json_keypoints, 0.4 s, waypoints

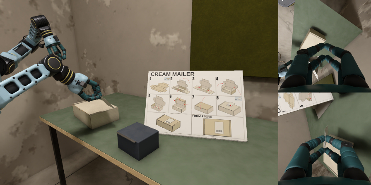R 593 -114 187, 66 39 -65, -56 -33 -76, 0, tips 18 -4 131, 19 7 130, -19 6 130, -19 -6 130. L 387 240 343, 37 0 -93, 40 90 16, 0, tips 18 6 130, 19 -7 131, -19 -5 131, -19 8 130. Base. Camera 642 -833 374, 19 95 -26, 98 -21 -4
{"right": {"points": [514.3, -159.9, 264.4, 598.8, -110.4, 194.3, 587.6, -117.0, 179.0], "thumb": [18.5, -4.3, 131.0], "index": [18.6, 6.8, 130.4], "middle": [-18.6, 5.7, 130.0], "ring": [-18.6, -5.6, 129.8]}, "left": {"points": [342.9, 240.0, 454.1, 391.4, 248.9, 344.2, 383.5, 230.8, 341.1], "thumb": [18.1, 5.7, 129.8], "index": [18.6, -7.3, 130.8], "middle": [-18.6, -5.4, 130.9], "ring": [-18.6, 7.7, 130.2]}, "base": [0.0, 0.0, 0.000]}

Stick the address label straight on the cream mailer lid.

{"right": {"points": [484.6, 6.4, 271.7, 567.1, 52.5, 197.0, 555.2, 45.9, 182.4], "thumb": [18.5, 8.4, 124.7], "index": [18.6, -10.2, 121.3], "middle": [-18.6, -10.2, 121.5], "ring": [-18.6, 8.4, 122.8]}, "left": {"points": [342.9, 240.8, 453.9, 391.5, 249.5, 344.1, 383.6, 231.4, 340.9], "thumb": [18.1, 4.3, 129.4], "index": [18.6, -3.9, 128.7], "middle": [-18.6, -1.5, 129.5], "ring": [-18.6, 4.0, 128.8]}, "base": [0.1, 0.0, 0.000]}
